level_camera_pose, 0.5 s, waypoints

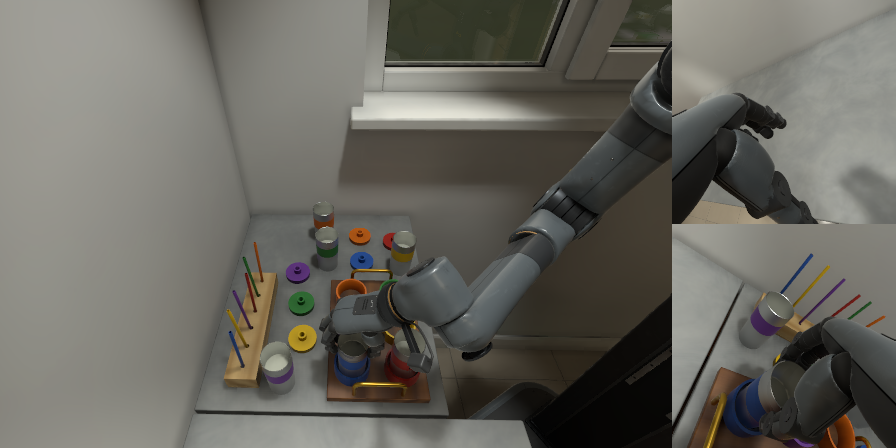R 24 573 294, 0 100 2, -96 -1 27, 47, tips 16 13 124, 26 76 124, 6 76 125, -14 42 56. L 283 459 -30, 0 100 0, 87 0 49, 96, tips 17 13 122, 29 -106 123, 6 -107 125, -18 -107 121. Base. Camera 686, 0 69 73, 100 1 0
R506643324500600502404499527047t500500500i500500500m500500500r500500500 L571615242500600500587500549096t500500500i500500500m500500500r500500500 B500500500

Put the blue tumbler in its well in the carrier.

R506643324500600502404499527055t500496500i500504500m500503500 L571615243
